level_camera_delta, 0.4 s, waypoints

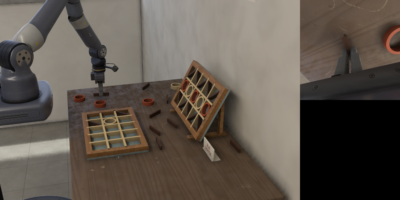R -269 729 1748, 0 100 0, 11 0 -99, 7. Base. Camera 755, -1 41 91, 100 2 0

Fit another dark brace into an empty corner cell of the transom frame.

R499470436500481500493 B500500500
